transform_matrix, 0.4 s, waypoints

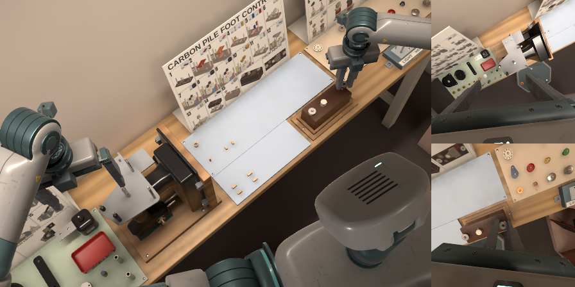R 564 -277 91, 0 0 -100, -18 -98 0, 22. L 361 450 400, 0 0 -100, 0 -100 0, 128. Base. Camera -54 238 1260, 44 -7 -90, -33 -94 -9
right matrix: 0.984 -0.181 0.000 0.564 -0.181 -0.984 0.001 -0.277 -0.001 0.000 -1.000 0.091; gripper: 0.022
left matrix: 1.000 0.001 -0.002 0.361 0.001 -1.000 -0.001 0.450 -0.002 0.001 -1.000 0.400; gripper: 0.128
base: 0.000 0.000 0.000

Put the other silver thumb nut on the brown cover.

right matrix: 0.983 -0.182 -0.007 0.563 -0.182 -0.983 0.003 -0.277 -0.007 -0.002 -1.000 0.080; gripper: 0.000
left matrix: 1.000 0.001 -0.001 0.361 0.001 -1.000 -0.001 0.451 -0.001 0.001 -1.000 0.400
